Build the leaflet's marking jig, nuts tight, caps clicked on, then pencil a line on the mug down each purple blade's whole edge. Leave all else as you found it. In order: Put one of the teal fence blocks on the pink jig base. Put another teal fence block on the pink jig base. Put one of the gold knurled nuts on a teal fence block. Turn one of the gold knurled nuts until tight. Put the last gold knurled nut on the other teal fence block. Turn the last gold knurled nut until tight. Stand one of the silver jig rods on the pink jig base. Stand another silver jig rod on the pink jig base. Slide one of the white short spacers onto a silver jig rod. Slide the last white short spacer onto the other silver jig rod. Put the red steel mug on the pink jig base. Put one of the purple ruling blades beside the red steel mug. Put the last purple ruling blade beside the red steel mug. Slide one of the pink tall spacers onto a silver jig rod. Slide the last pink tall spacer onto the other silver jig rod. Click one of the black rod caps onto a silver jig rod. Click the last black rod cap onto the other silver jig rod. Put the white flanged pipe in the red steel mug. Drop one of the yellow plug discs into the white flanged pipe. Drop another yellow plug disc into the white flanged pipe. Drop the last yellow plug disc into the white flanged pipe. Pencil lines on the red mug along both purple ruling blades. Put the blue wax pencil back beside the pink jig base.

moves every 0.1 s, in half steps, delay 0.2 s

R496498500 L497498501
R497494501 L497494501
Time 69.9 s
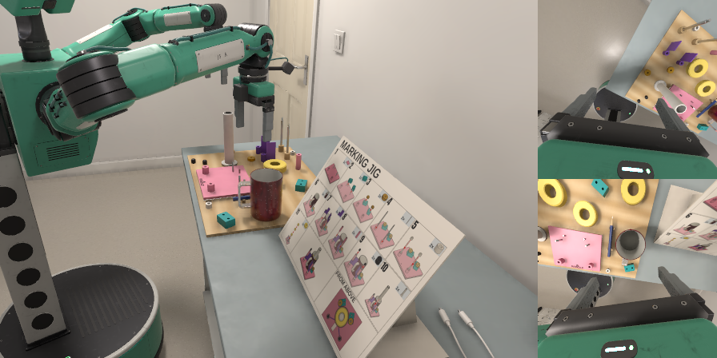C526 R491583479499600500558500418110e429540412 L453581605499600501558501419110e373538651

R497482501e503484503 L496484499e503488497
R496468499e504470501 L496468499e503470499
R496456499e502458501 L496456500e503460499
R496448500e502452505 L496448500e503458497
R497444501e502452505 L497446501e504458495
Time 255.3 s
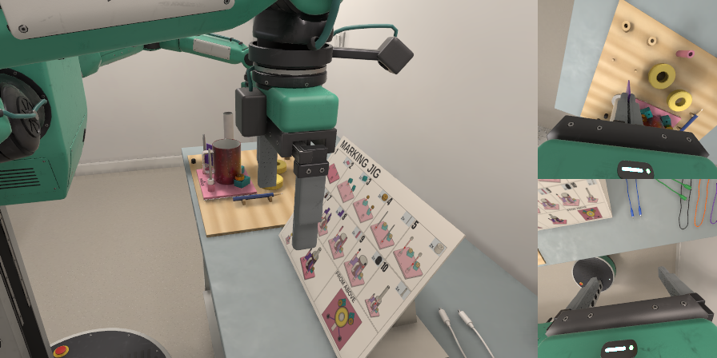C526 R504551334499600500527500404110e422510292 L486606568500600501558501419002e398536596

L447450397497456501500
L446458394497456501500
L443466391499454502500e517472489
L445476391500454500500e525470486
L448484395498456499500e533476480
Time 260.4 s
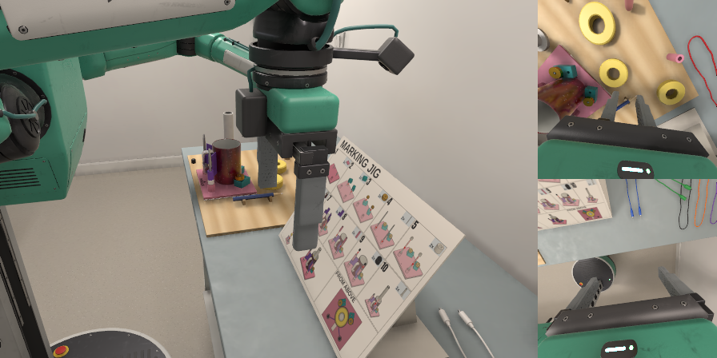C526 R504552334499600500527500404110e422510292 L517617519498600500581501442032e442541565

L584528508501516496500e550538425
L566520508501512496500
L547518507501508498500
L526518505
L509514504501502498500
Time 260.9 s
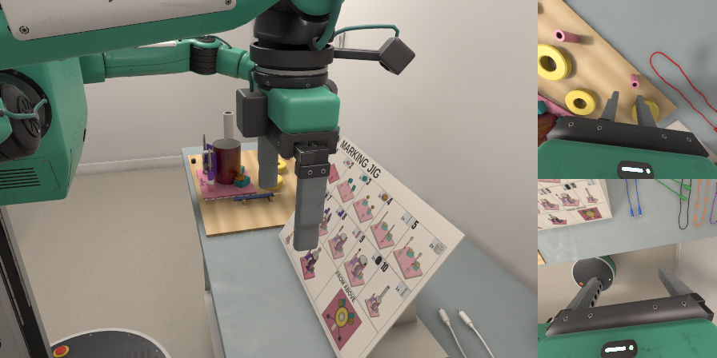C526 R504552334499600500527500404110e422510292 L541625521499600501572501431032e454550546

L499508502
hold
hold
hold
L497514501
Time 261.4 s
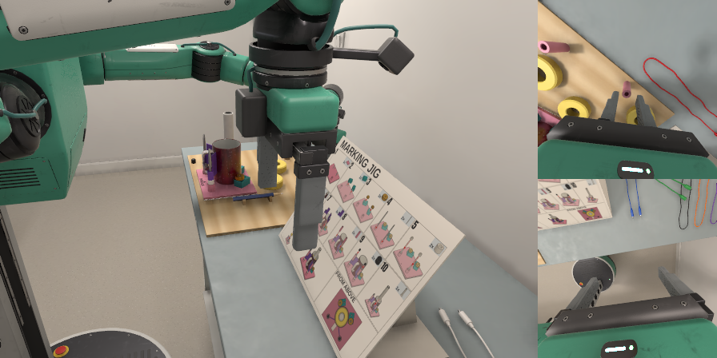C526 R504552334499600500527500404110e422510292 L543627521499600501571501429032e455552545

L497530503
L497536503
L497532501
L496524500
L497512501
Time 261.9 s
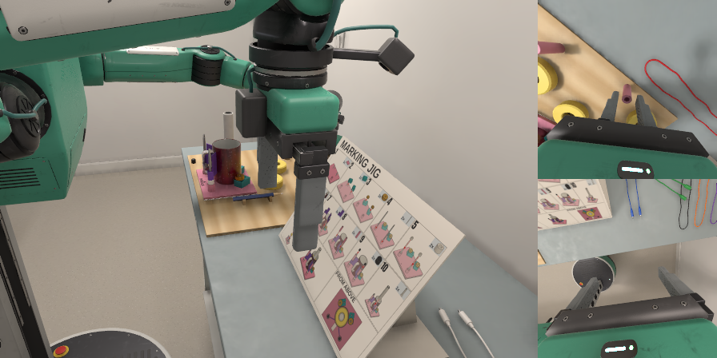C526 R504552334499600500527500404110e422510292 L543634522499600501571501429032e455556543

L497504501
hold
L496500500501500498478
hold
hold
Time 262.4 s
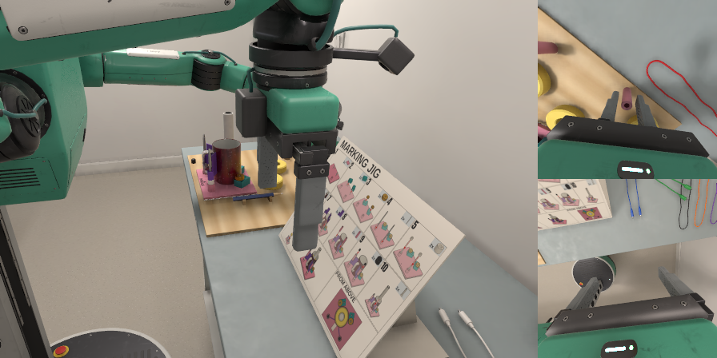C526 R504552334499600500527500404110e422510292 L543637522500600501571501429032e455558543

hold
L497496501
hold
hold
hold
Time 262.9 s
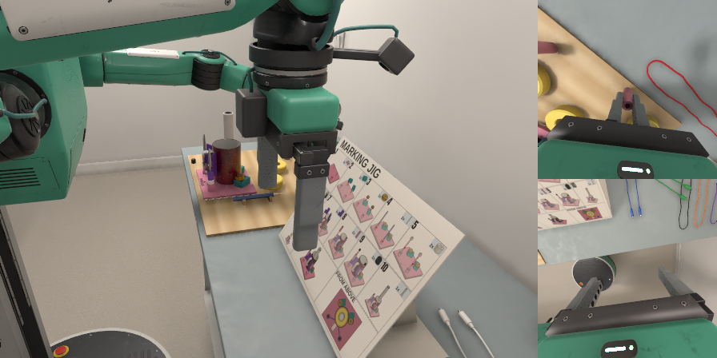C526 R504552334499600500527500404110e422510292 L543637522500600501571501429017e455557543

hold
hold
L497498503
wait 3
L497476501
L493454502e500470506
L477448498
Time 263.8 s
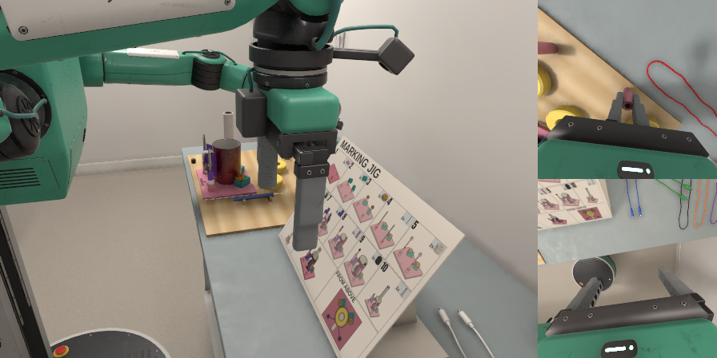C526 R504552334499600500527500404110e422510292 L543635522500600501571501429017e455557544

L456454496
L429456490
L406454488
L394450486e450454571
L390450484e448456564
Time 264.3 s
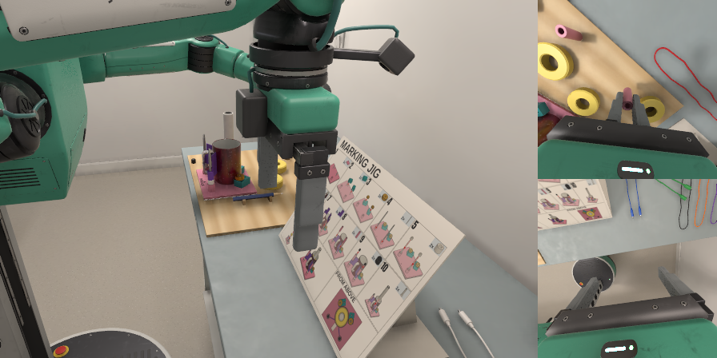C526 R504552334499600500527501404110e422510292 L529623520501600501571500430017e447545559

L389450484e449460556
L389452484e446464552
L389452484e449468545
L390450486e448470542
L390450486e450474537
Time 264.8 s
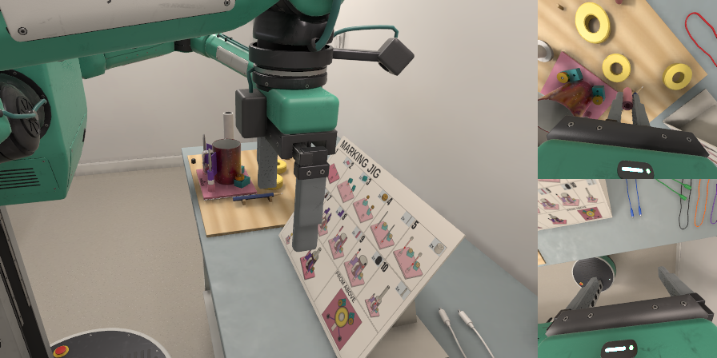C526 R504552334499600500527501404110e422510292 L499610515501600501571500430017e431534576

L390452484e452474531
L395456484e453474529
L402458487e457478524
L416466490e462482520
L431476491
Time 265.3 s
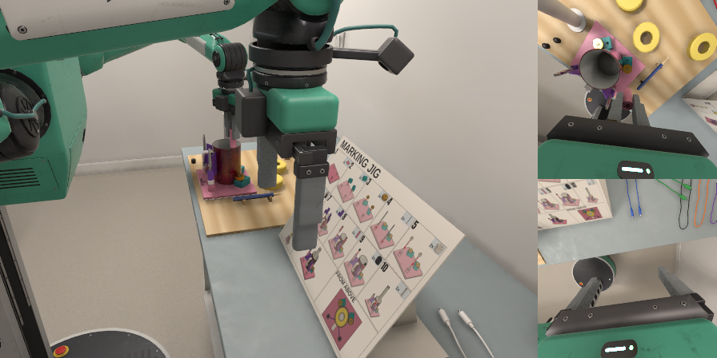C526 R504552334499600500527501404110e422510292 L470597510501600501571500430017e417526585

L449488494
L467500496
L484510498
L492514499
L497508501
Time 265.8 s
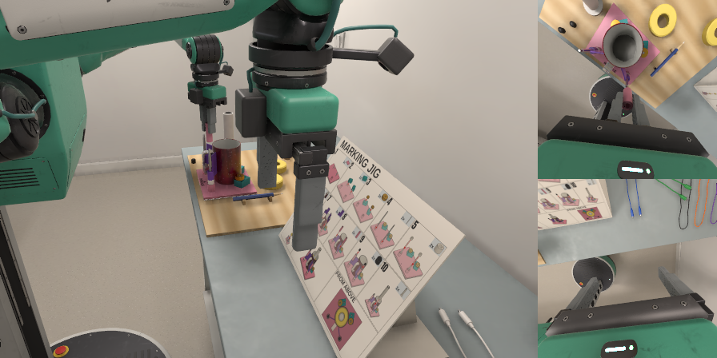C526 R504552334499600500527500404110e423510292 L459595508500600501571501430017e412525587

hold
L497500501
hold
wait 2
L499514502
L499532502
